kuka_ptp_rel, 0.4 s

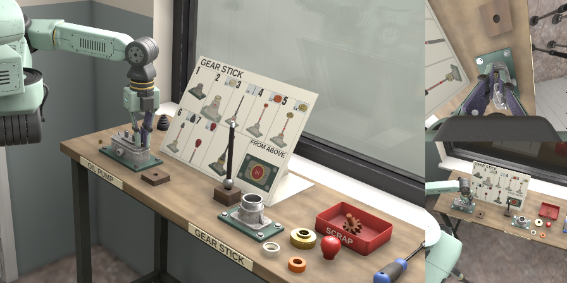R joints -77 107 78 130 69 88 -138, 573 51 73, 0 0 -100, -99 11 0, 7. Torso joints 591. Base. Camera -99 -1219 700, 53 75 -40, 82 -56 5

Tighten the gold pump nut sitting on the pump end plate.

PTP_REL {A1 1.44, A2 -6.23, A3 -2.55, A4 -0.10, A5 3.10, A6 5.88, A7 48.97}
GRIP(0.5)
